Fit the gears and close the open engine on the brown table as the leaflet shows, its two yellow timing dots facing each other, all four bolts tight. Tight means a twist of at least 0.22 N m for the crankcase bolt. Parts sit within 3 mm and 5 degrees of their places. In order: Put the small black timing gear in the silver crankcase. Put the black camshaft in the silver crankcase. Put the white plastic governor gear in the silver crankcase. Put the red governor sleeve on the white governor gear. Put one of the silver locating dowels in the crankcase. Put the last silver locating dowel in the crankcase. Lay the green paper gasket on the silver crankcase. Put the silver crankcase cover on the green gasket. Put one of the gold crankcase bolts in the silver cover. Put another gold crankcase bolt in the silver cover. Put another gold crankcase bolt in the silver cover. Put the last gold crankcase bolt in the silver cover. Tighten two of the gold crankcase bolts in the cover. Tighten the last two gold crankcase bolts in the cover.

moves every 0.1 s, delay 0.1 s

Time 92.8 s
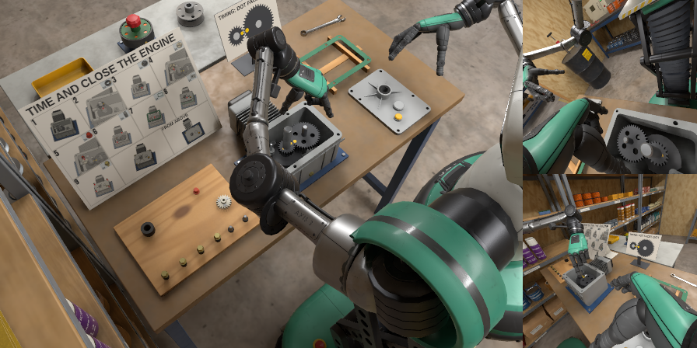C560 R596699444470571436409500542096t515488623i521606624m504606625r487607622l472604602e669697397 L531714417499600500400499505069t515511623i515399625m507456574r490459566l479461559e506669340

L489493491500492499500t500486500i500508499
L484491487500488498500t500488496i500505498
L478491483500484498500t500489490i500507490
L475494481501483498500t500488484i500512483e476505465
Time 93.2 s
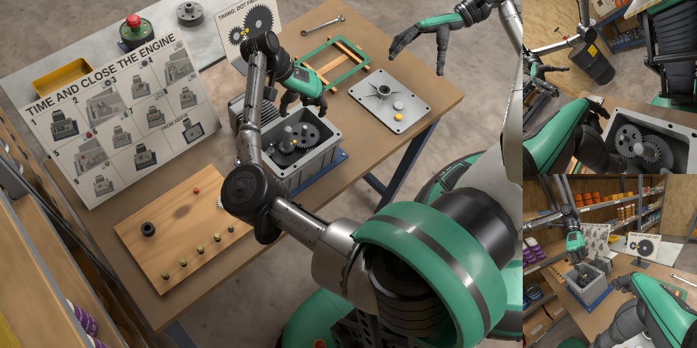C560 R596699444470571436409500542096t515488623i521606624m504606625r487607622l472604602e669697397 L526712413500600500400500492045t516494622i515411625m507456574r490459566l479461559e500671331

L474497479500482497500t501491486i501510484e477505462
L473499478500482497500t501490492i501509492
L473500478500481497500t501490497i501510498
L473500479501481498500t500495500i500505500
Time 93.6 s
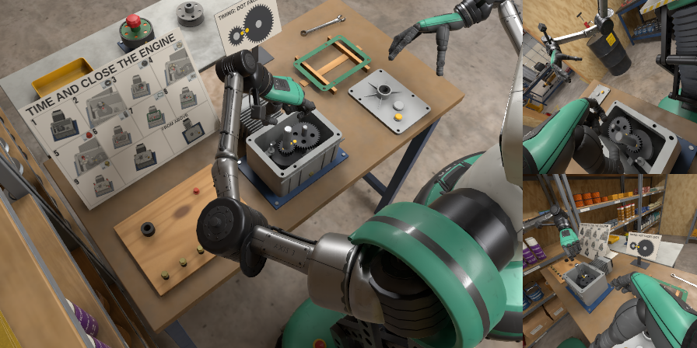C560 R596699444470571436409500542096t515488623i521606624m504606625r487607622l472604602e669697397 L517710406503600501405503470027t517482607i516424608m507456574r490459566l479461559e493672319

L473500479501482498500t500499500i501505500
L473500478501482498500
L472500478501482498500t500500499
L473500478501482498500t500497500i500501500
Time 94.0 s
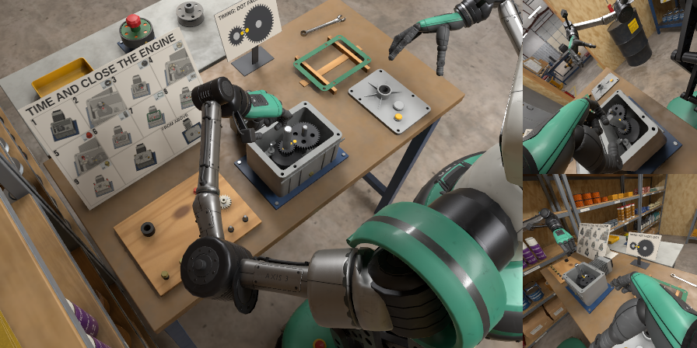C560 R596699444470571436409500542096t515488623i521606624m504606625r487607622l472604602e669697397 L506710397506600504416507446018t517477607i517432608m507456574r490459566l479461559e488674303

L474500479501482498500t501496500
L476501480502483498500t500499500i500503499m500500499r500500499
L478506483502483498500i500501500m499500500e498493466
L482511485502482498500t500499500i500499500
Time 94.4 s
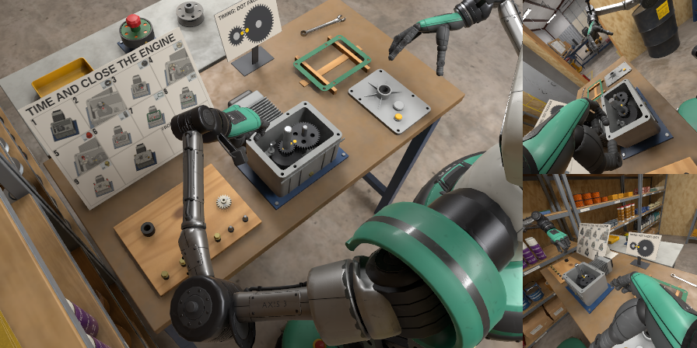C560 R596699444470571436409500542096t515488623i521606624m504606625r487607622l472604602e669697397 L495711387507599508434511425014t517475606i517434607m507456574r490459566l479461559e487672284

L486519488502482499500i500499500
L491527492502482499500
L494532495502481499500r500500501
L496533496502481499500
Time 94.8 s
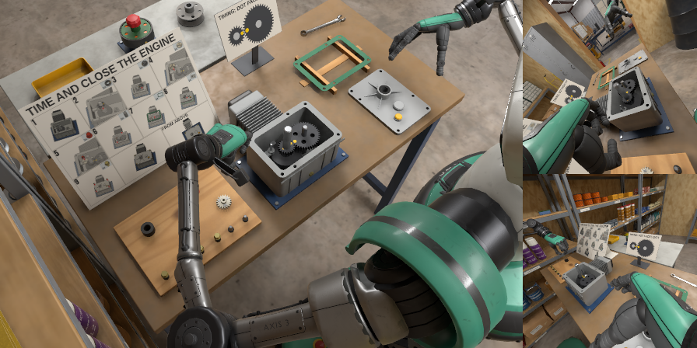C560 R596699444470571436409500542096t515488623i521606624m504606625r487607622l472604602e669697397 L490718384506599512453513413014t517473606i517433608m506456574r490460566l479461559e488672276

L495533495502481499500
L495533494503482500500
L492531492503482500500
L489528490502482500500
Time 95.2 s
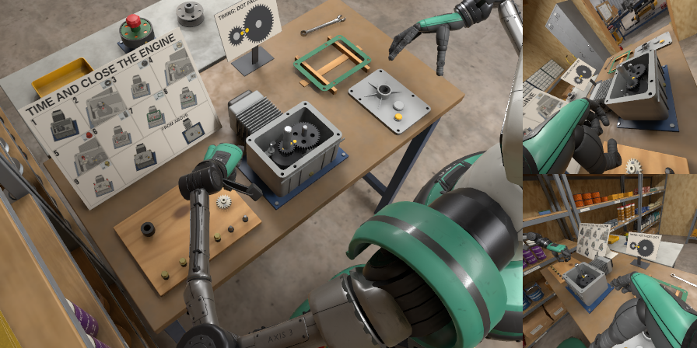C560 R596699444470571436409500542096t515488623i521606624m504606625r487607622l472604602e669697397 L488731382504599516477517404013t517473606i517433608m506456574r490460566l479461559e490673270

L486524488502482500500
L484520487502483501500
L486514488502487501500
L490509492502491500500
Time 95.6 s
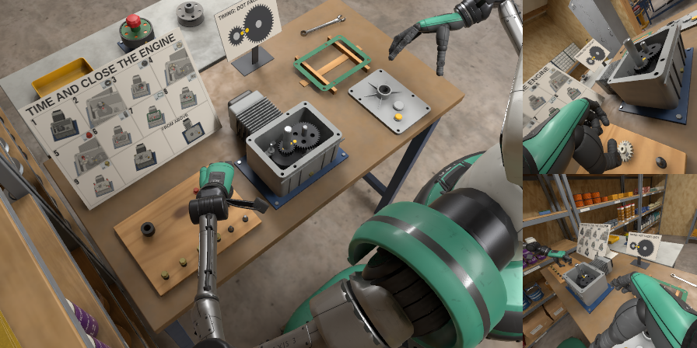C560 R596699444470571436409500542096t515488623i521606624m504606625r487607622l472604602e669697397 L482741377500598520502520402013t517473606i517433608m506456574r490460566l479461559e493674265

L495505495501495500500
hold
L499500500
hold
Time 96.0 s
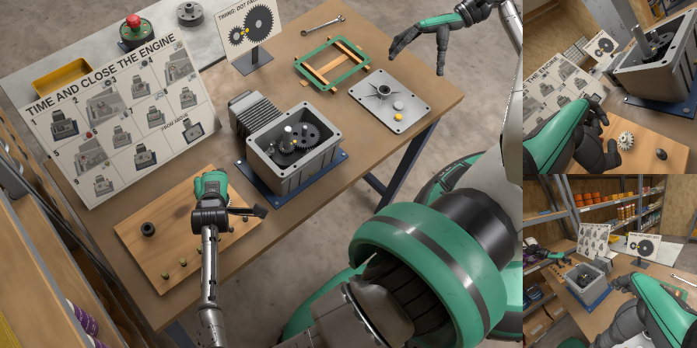C560 R596699444470571436409500542096t515488623i521606624m504606625r487607622l472604602e669697397 L479744375498598521510521403013t517473606i517433608m506456574r490460566l479461559e494675262

hold
L501504501
L501509502
L501517504
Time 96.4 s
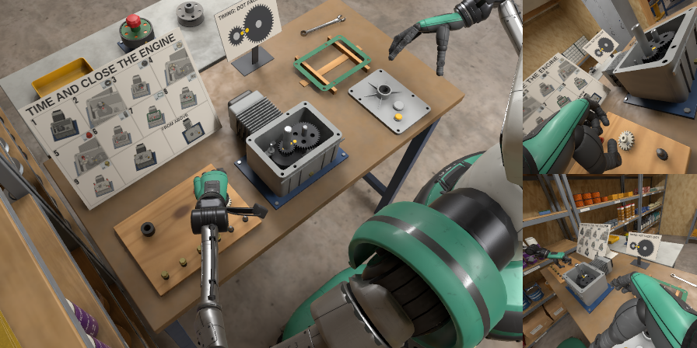C560 R596699444470571436409500542096t515488623i521606624m504606625r487607622l472604602e669697397 L479744375498598521510521403013t517473606i517433608m506456574r490460566l479461559e494675263

L501521505
L501518505
L500513503
L500506502
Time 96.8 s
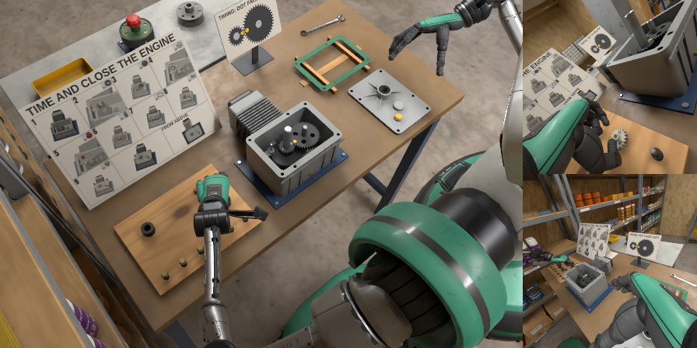C560 R596699444470571436409500542096t515488623i521606624m504606625r487607622l472604602e669697397 L480752377498598521510521403013t517473606i517433608m506456574r490460566l479461559e495680266

L500502500500499500500
hold
hold
hold
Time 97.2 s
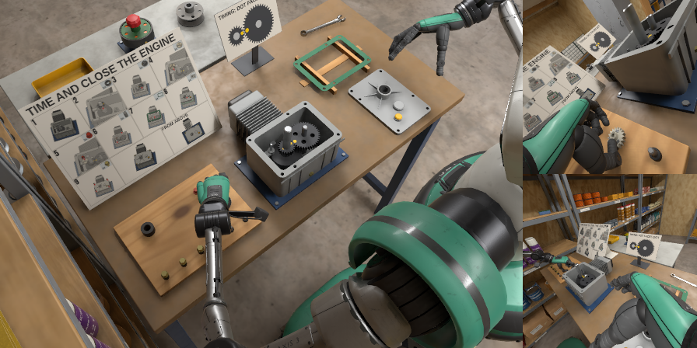C560 R596699444470571436409500542096t515488623i521606624m504606625r487607622l472604602e669697397 L480753377498598521511521403013t517473606i517433608m506456574r490460566l479461559e496681266

L500501500
L500503500
L500505500
L500506501
L500506500
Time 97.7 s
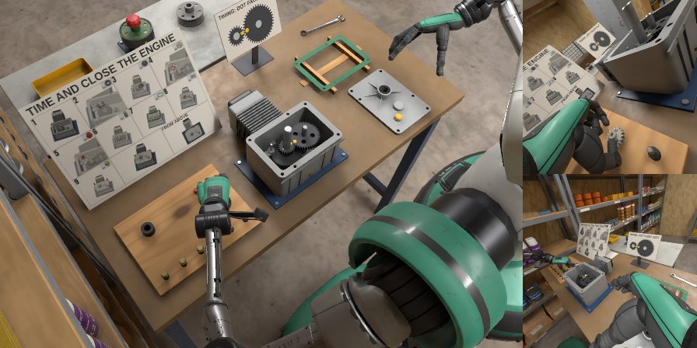C560 R596699444470571436409500542096t515488623i521606624m504606625r487607622l472604602e669697397 L480755377498598521511521403013t517473606i517433608m506456574r490460566l479461559e496681267

L500505500
hold
hold
hold
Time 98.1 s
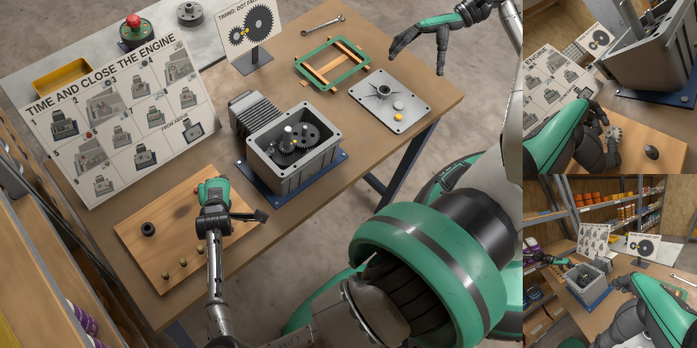C560 R596699444470571436409500542096t515488623i521606624m504606625r487607622l472604602e669697397 L480756377498598521511521403013t517473606i517433608m506456574r490460566l479461559e496682267

Lt500496500i500505500
hold
Lt500496500i500505500
Li500505500
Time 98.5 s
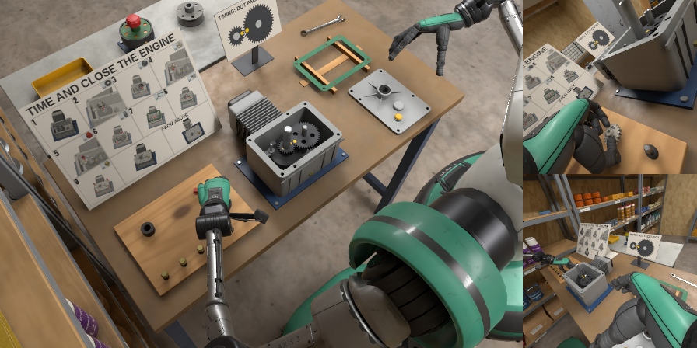C560 R596699444470571436409500542096t515488623i521606624m504606625r487607622l472604602e669697397 L480757377498598521511521403007t517469606i518437608m506457574r490460566l479461559e496682267

Li500505500
Lt500498501i500499500
L499501500t500497500
hold
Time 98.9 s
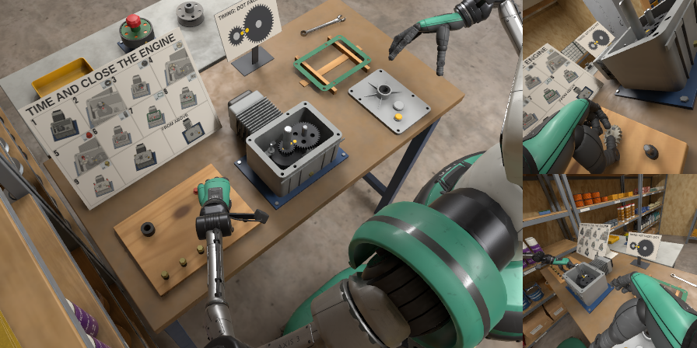C560 R596699444470571436409500542096t515488623i521606624m504606625r487607622l472604602e669697397 L480757377498598521511521403004t517466606i518438608m506456574r490460566l479461559e496682267

L500501500t500501499i500504499r500500499
Lt501499499i501507498m501500497r500500497l500499498
Lt501498498i501507497l501500497
L500501500m500500497r500500497l501500497
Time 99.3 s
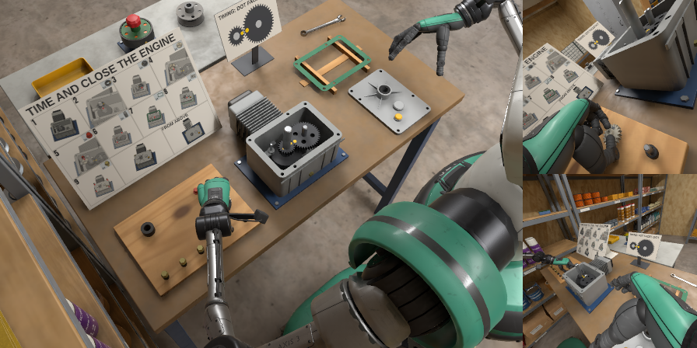C560 R596699444470571436409500542096t515488623i521606624m504606625r487607622l472604602e669697397 L480757377498598521511521403003t517467605i518440608m506456572r490460564l479461558e496682268

Lt501495499i501506498m500500497r500500497l501499498
Lt500496499m500500497r500500497l500500498
Lm500500497r500500497l500500498
L500502500499500500500
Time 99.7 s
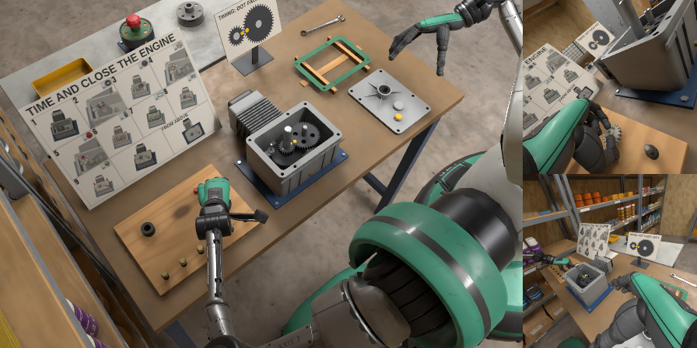C560 R596699444470571436409500542096t515488623i521606624m504606625r487607622l472604602e669697397 L480757377498598521511521403003t518466606i518441608m506456569r490460561l479460555e496682268

Lt500495498m500500497r500500497l500499498
hold
Lm500500497r499499498l500499498
L500500500
L500499500
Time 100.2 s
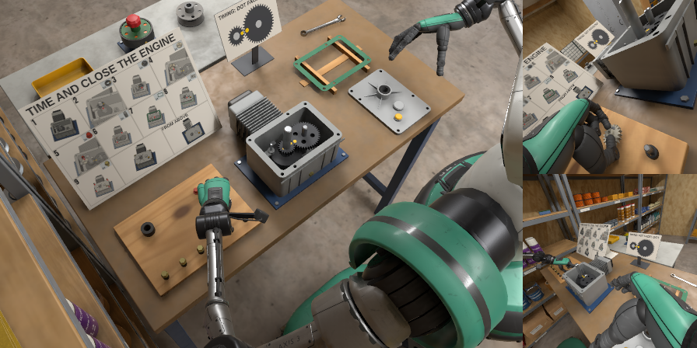C560 R596699444470571436409499542096t515488623i521606624m504606625r487607622l472604602e669697397 L480757377498598520511520403003t517466606i518441608m506456564r490459558l479459552e496682268

L500498500m500499499r500499499l500499499
L500495500
L500490500
L501483501r500499499
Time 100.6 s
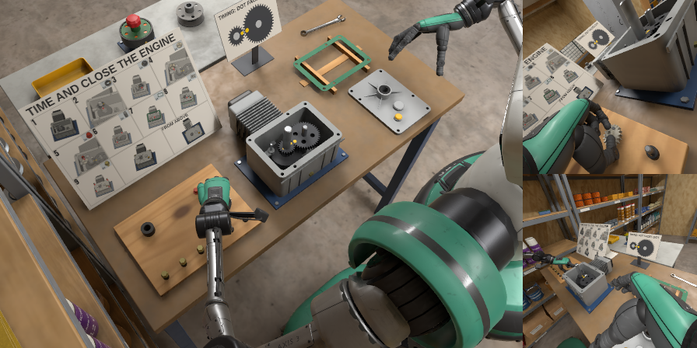C560 R596699444470571436409500542096t515488623i521606624m504606625r487607622l472604602e669697397 L480756377498598520511520403003t517467606i518441608m506455563r490458557l478458551e496682267

L503476503
L507469507500498500500
L510464510500497500500
L513461513500496500500
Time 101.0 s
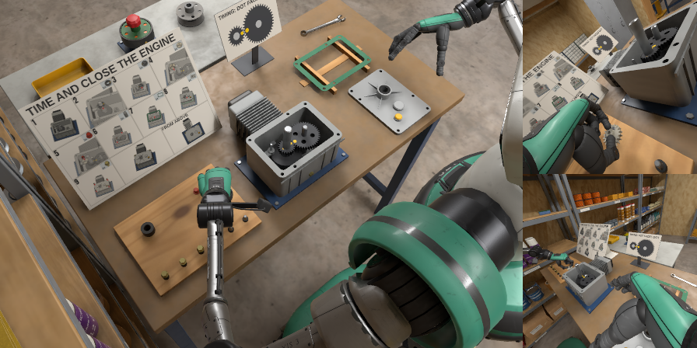C560 R596699444470571436409500542096t515488623i521606624m504606625r487607622l472604602e669697397 L481745379497598520512520403003t517467606i518441608m506455563r490458556l478458551e495680266

L515459515500496500500
L518461518500496500500
L520467520500496500500
L525477524500496500500
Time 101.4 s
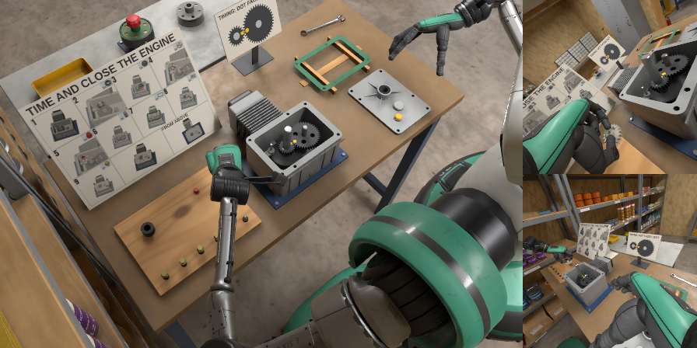C560 R596699444470571436409500542096t515488623i521606624m504606625r487607622l472604602e669697397 L488730386496598520518520404003t517467606i518441608m506455563r490458556l478458551e495680267

L529486528500496500500
L533496532500496500500
L534502533501495500500
L531507530500496501500
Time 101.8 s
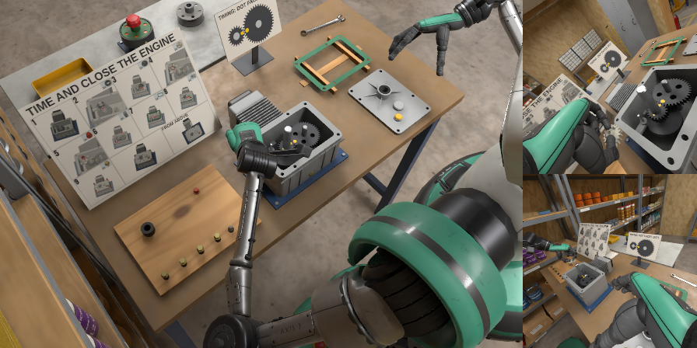C560 R596699444470571436409500542096t515488623i521606624m504606625r487607622l472604602e669697397 L501725399495598520524521405003t517467606i518441608m506455563r490458556l478458551e500692282

L525510524500497501500
L517510515500498500500
L510508508
L504504503501499500500
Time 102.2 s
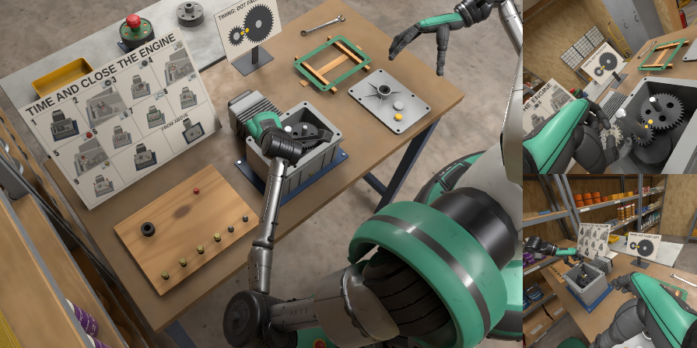C560 R596699444470571436409500542096t515488623i521606624m504606625r487607622l472604602e669697397 L508729406494598519528520406003t517467606i518441608m506455563r490458556l478458551e505696290

hold
L500500500
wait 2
L500501500
L500502500
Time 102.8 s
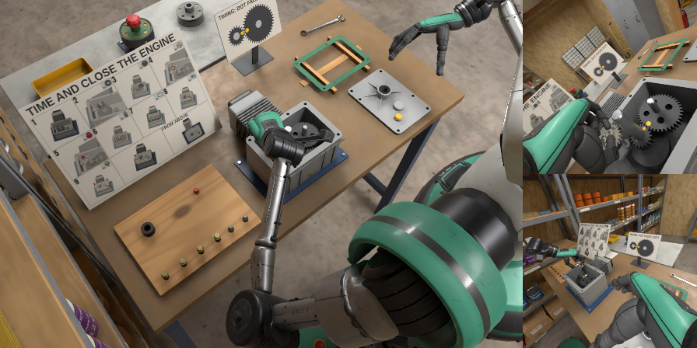C560 R596699444470571436409500542096t515488623i521606624m504606625r487607622l472604602e669697397 L509730407494598520528521406003t517467606i518441608m506455563r490458556l478458551e506697291

L501504500
L501505500
L501506500
L501505500
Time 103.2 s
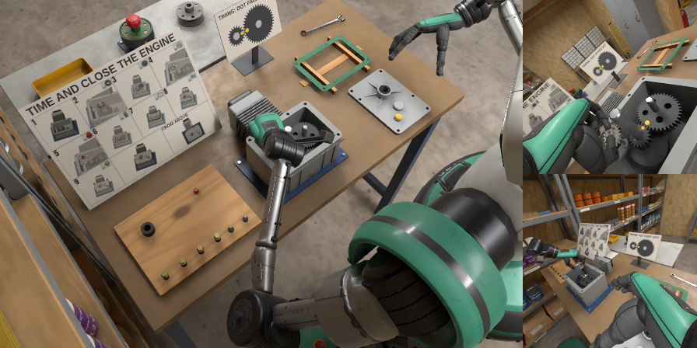C560 R596699444470571436409500542096t515488623i521606624m504606625r487607622l472604602e669697397 L509731407494598520528521406003t517467606i518441608m506455563r490458556l478458551e506698291

L501505500
L500504500
hold
L500501500
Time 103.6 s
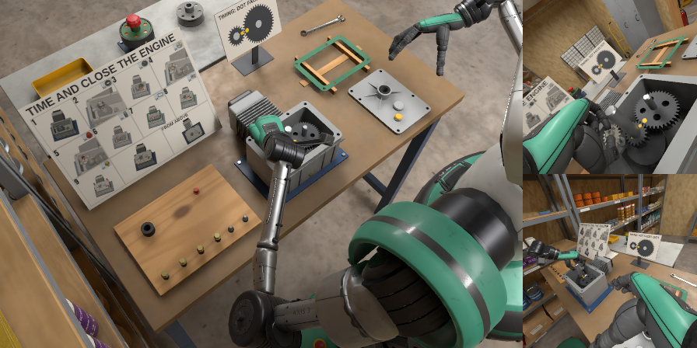C560 R596699444470571436409500542096t515488623i521606624m504606625r487607622l472604602e669697397 L509733407494598520528521406003t517467606i518441608m506455563r490458556l478458551e507698290

L500501500
L500502500
hold
L500500500
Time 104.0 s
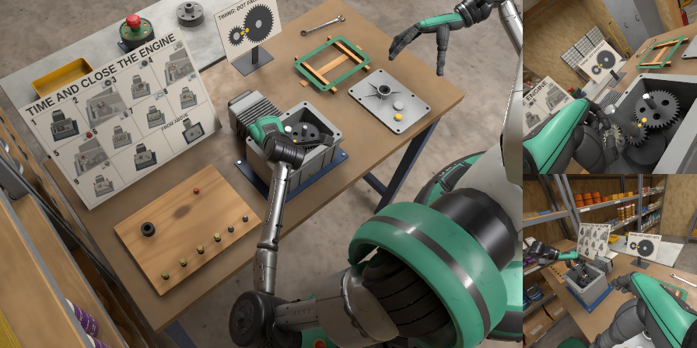C560 R596699444470571436409500542096t515488623i521606624m504606625r487607622l472604602e669697397 L509734407494598520528521406003t517466606i518441608m506455563r490458556l478458551e507698290

hold
hold
hold
hold
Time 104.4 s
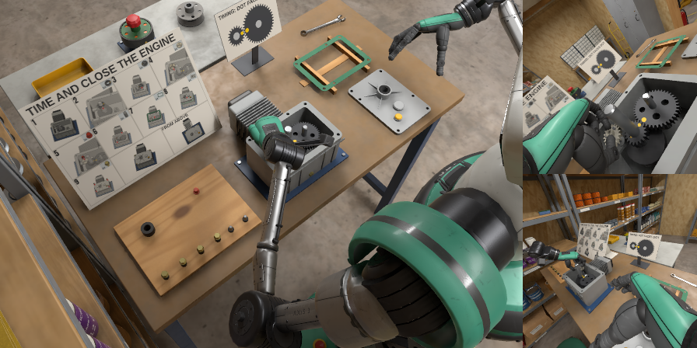C560 R596699444470571436409500542096t515488623i521606624m504606625r487607622l472604602e669697397 L509734407494598520528521406003t517467606i518441608m506455563r490458556l478458551e507698290

hold
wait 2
L500500501
hold
L500501501
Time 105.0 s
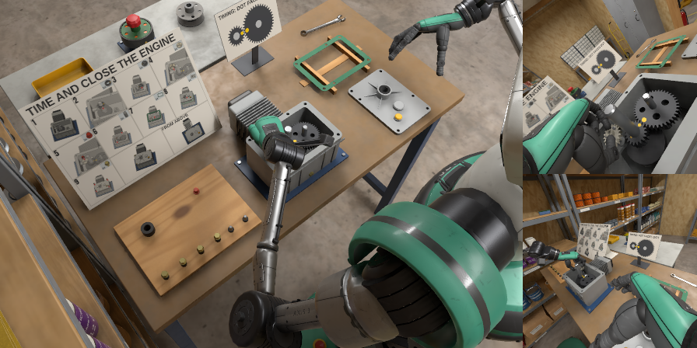C560 R596699444470571436409500542096t515488623i521606624m504606625r487607622l472604602e669697397 L509734407494598520528521406003t517467606i518441608m506455563r490458556l478458551e507698290

hold
L501502501
L501502501499500500500
hold
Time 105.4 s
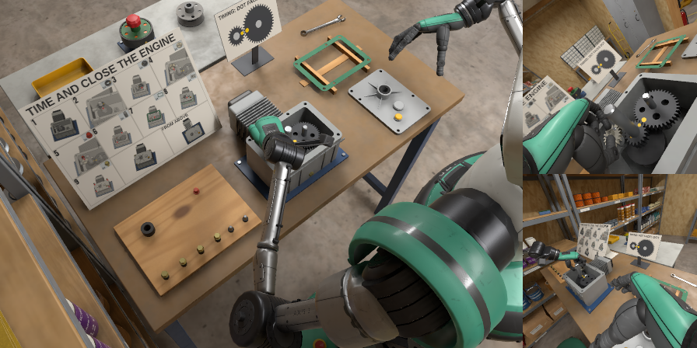C560 R596699444470571436409500542096t515488623i521606624m504606625r487607622l472604602e669697397 L509734407494598520528521406003t517467606i518441608m506455563r490458556l478458551e507699290

L500502500
L500503500
L500504500
L500504501
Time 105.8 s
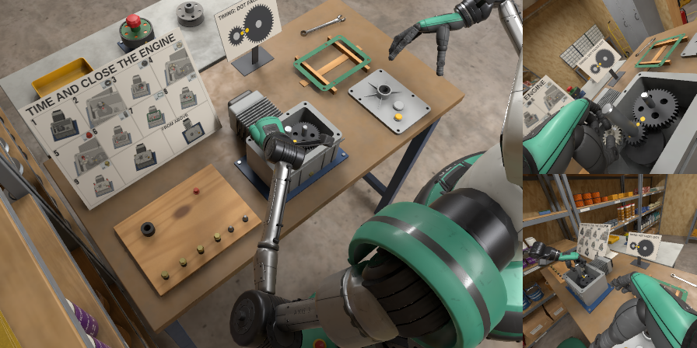C560 R596699444470571436409500542096t515488623i521606624m504606625r487607622l472604602e669697397 L509735407494598519528520406003t517467606i518441608m506455563r490458556l478458551e507699291

L500499500
hold
Lt502494497i501504498r500499500
hold
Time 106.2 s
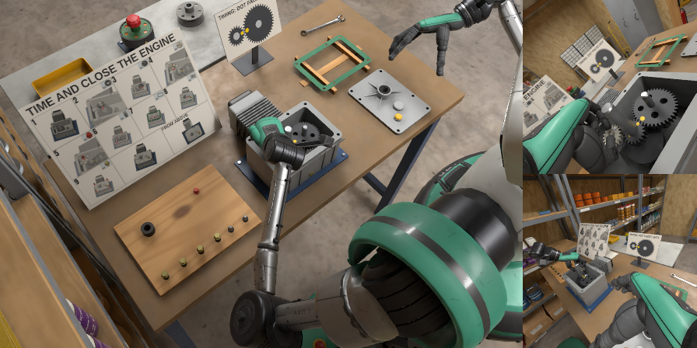C560 R596699444470571436409500542096t515488623i521606624m504606625r487607622l472604602e669697397 L509735407494598519528520406003t517467606i518441608m506455563r490458556l478458551e507699291

hold
hold
L501500501
hold
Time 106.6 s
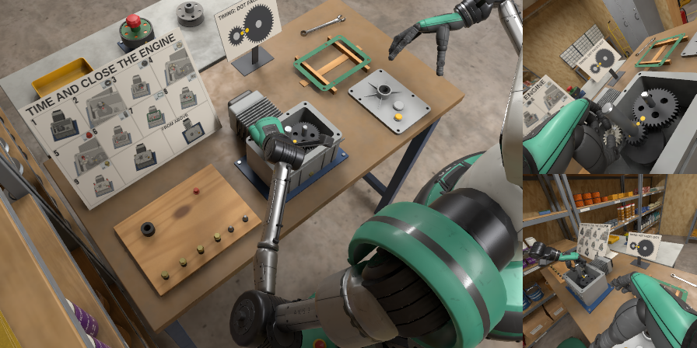C560 R596699444470571436409500542096t515488623i521606624m504606625r487607622l472604602e669697397 L509735407494598519528520406003t518466606i518441608m506455563r490457556l478458551e507699291

L501500501501500500500
L501501501
L500500500500500500500
hold
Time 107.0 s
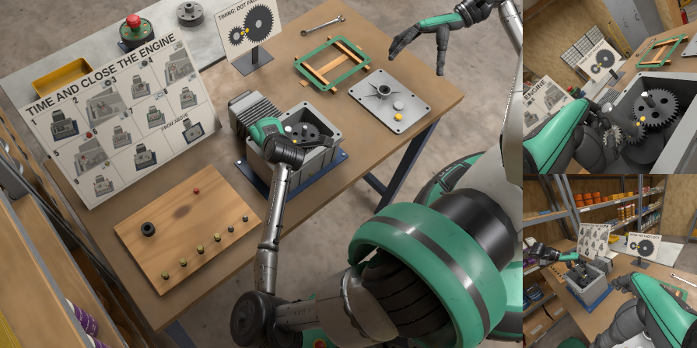C560 R596699444470571436409500542096t515488623i521606624m504606625r487607622l472604602e669697397 L509735407494598520528521406003t518466606i518441608m506455563r490457556l478458551e508699290

hold
L501500501
hold
hold
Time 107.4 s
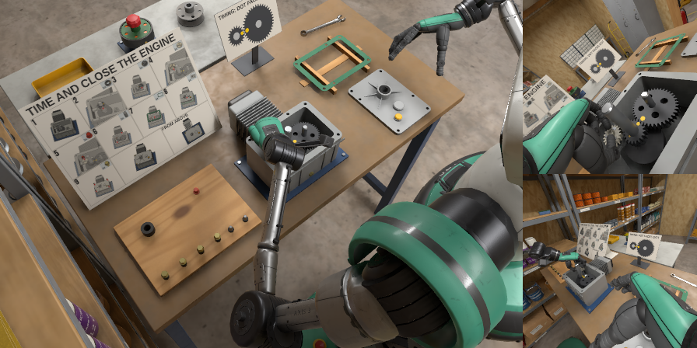C560 R596699444470571436409500542096t515488623i521606624m504606625r487607622l472604602e669697397 L509735407494598520528521406003t518466606i518441608m506455563r490457556l478458551e508699291

hold
L501500501501499500500
L501500501501497500500
L501500501500495500500
L501500501500495500500
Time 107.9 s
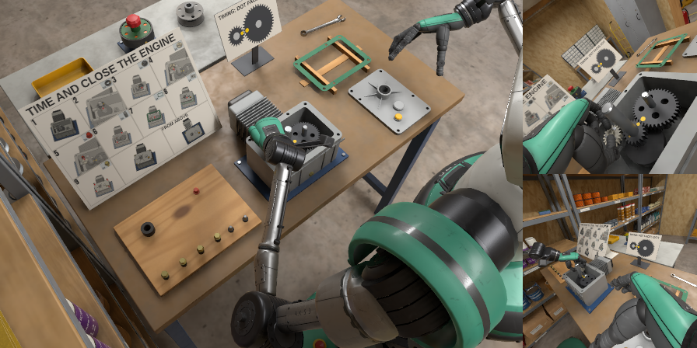C560 R596699444470571436409500542096t515488623i521606624m504606625r487607622l472604602e669697397 L509735407494598520530521407003t518466606i518441609m506455563r490457556l478458551e508699290

L500501501500496500500
L500501501500496500500t500495497
L500500501500495500500
L501500501500495501500
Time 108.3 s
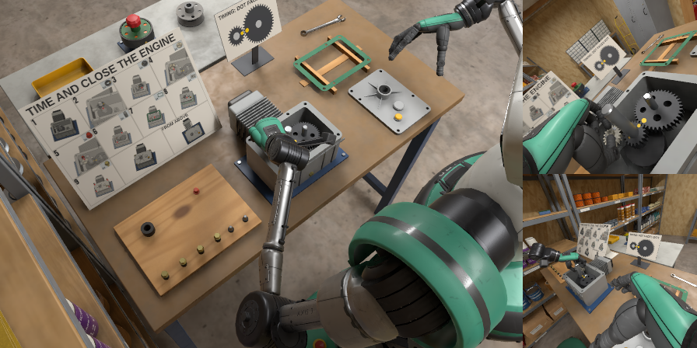C560 R596699444470571436409500542096t515488623i521606624m504606625r487607622l472604602e669697397 L509735407493598520535521409003t518466606i518441609m506455563r490457556l478458551e510701291

L500500501500495501500
L500500501500496500500
L500501501500499500500
L500500501500502500500
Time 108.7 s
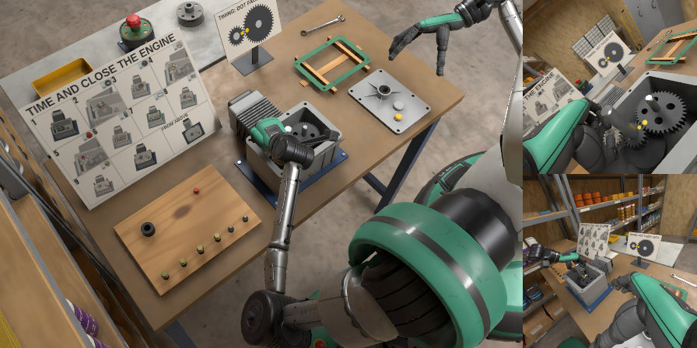C560 R596699444470571436409500542096t515488623i521606624m504606625r487607622l472604602e669697397 L509735407491598519542521412003t517466606i518441609m506455563r490457556l478458551e512702292

L500500501500504500500
L500501501500505500500
L500501501500505500500
L500500501500505500500
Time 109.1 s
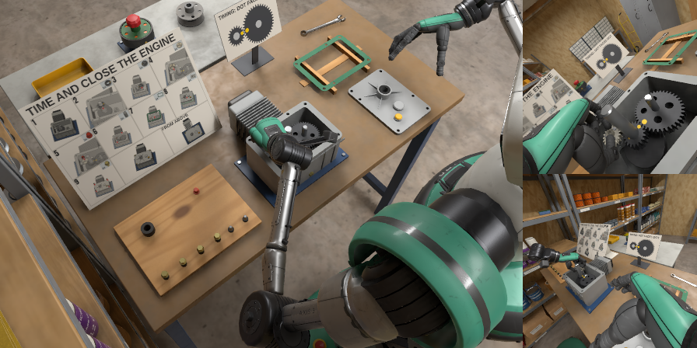C560 R596699444470571436409500542096t515488623i521606624m504606625r487607622l472604602e669697397 L509735407492598520537521410003t517466606i518441609m506455563r490457556l478458551e511701291

L500500501500505500500
L500501501500505500500
L500501501500505500500
L500500501500505500500
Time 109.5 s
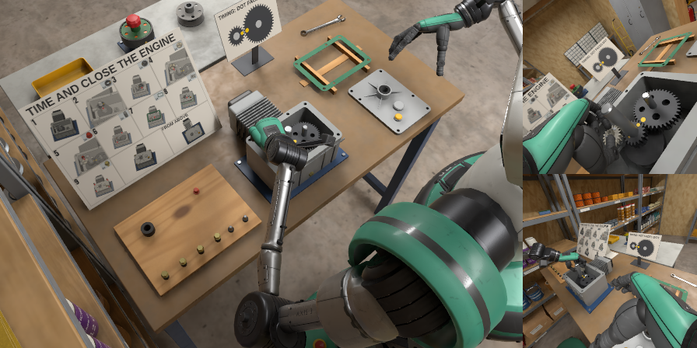C560 R596699444470571436409500542096t515488623i521606624m504606625r487607622l472604602e669697397 L509735407493598520530522407003t517466605i518441609m506455563r490457556l478458551e508699290

L500500501499506500500
L500501501499506500500
L500501501500505500500t501496498i501505497
L500500501500505500500
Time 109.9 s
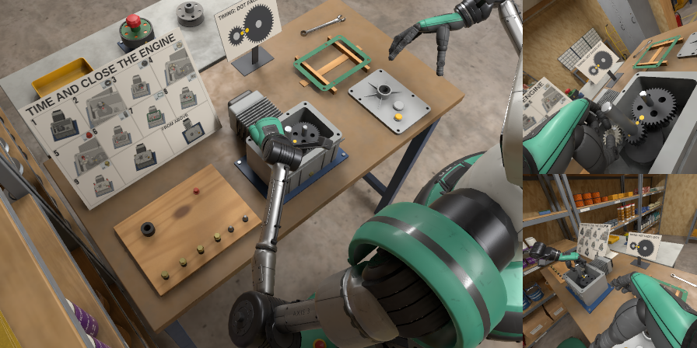C560 R596699444470571436409500542096t515488623i521606624m504606625r487607622l472604602e669697397 L509735407495598520524521405003t517466605i518441609m506455563r490457556l478458551e507698290

L501500501500505500500
L501501501500505500500
L501500501500505500500
L501500501500505500500
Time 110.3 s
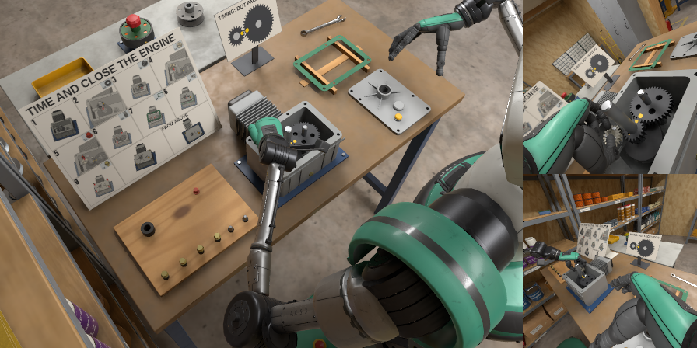C560 R596699444470571436409500542096t515488623i521606624m504606625r487607622l472604602e669697397 L509735407496598521517521404003t518466606i519441608m506455563r490457556l478458551e504696290

L501500501500502500500
L501500501500498500500
L501500501500496500500
L501500501500495500500
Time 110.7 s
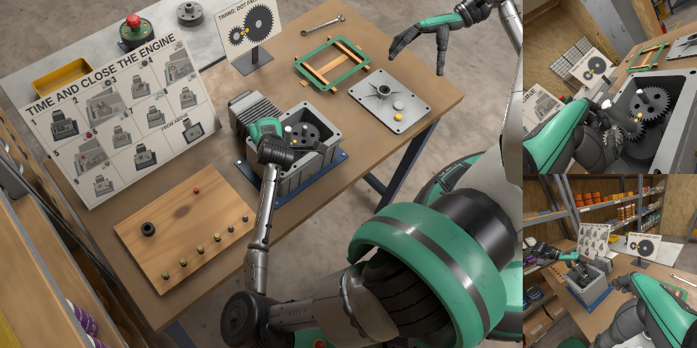C560 R596699444470571436409500542096t515488623i521606624m504606625r487607622l472604602e669697397 L509735407496598521516521404003t518466606i519441608m506455563r490457556l478458551e504696290

L501500501500495500500
L501500502500495500500
L501500501500496500500
L501500501500496500500
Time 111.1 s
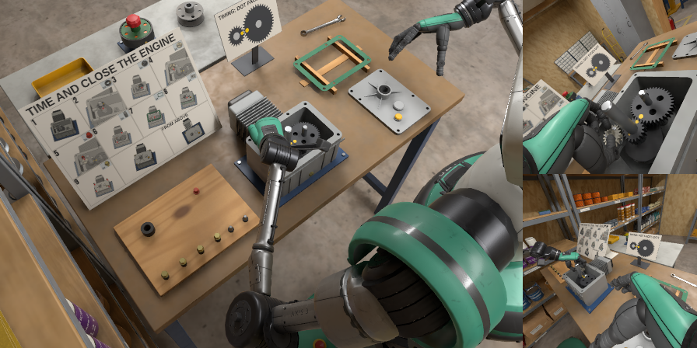C560 R596699444470571436409500542096t515488623i521606624m504606625r487607622l472604602e669697397 L509735407495598520521521405003t518466606i519441608m506455563r490457556l478458551e506697290

L501501501500495500500
L501500501500495500500
hold
hold
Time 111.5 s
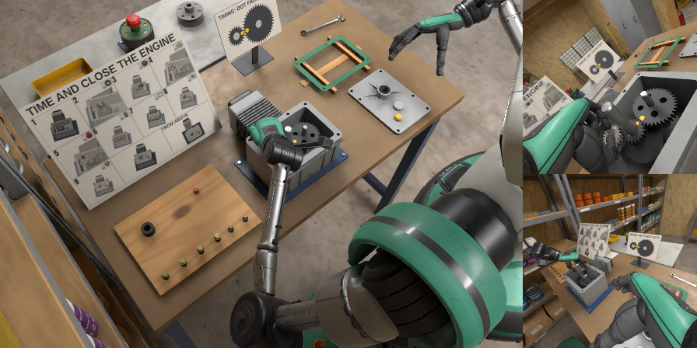C560 R596699444470571436409500542096t515488623i521606624m504606625r487607622l472604602e669697397 L509735407494598520528521406003t518466606i519441608m506455563r490457556l478458551e508699290

L500500500
L500500501
hold
L501501501500499500500
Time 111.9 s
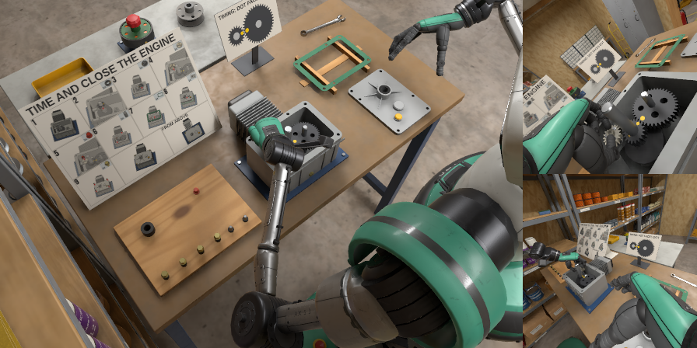C560 R596699444470571436409500542096t515488623i521606624m504606625r487607622l472604602e669697397 L509735407494598520528521406003t518466606i519441608m506455563r490457556l478458551e508699290

L500500501
L500500501500500500500
hold
hold
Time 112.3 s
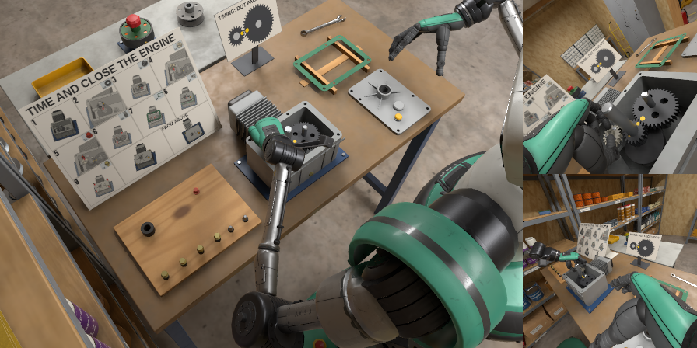C560 R596699444470571436409500542096t515488623i521606624m504606625r487607622l472604602e669697397 L509735407494598520528521406003t518466606i519441608m506455563r490457556l478458551e508699290

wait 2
L501500501500501500500
L501500501500502500500
L501501501500504500500
L500501501500505500500
